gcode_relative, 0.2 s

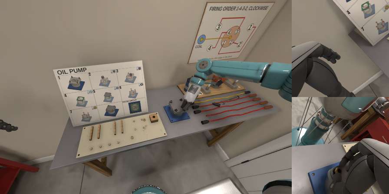R 445 -317 63, 0 1 -100, -55 84 0, 8, tips 18 30 107, 18 63 108, 6 44 74. L 399 410 150, 0 0 -100, -100 0 0, 96, tips 15 12 123, 21 -106 124, 4 -106 125. Base. Head -14 44. Camera 170 -20 480, 69 -18 -70, -25 -97 0

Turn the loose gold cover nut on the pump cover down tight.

T1 G91 G1 X-1.2 Y0.3 Z-0.3 A0.1 B0.1 C25.4 S8.6
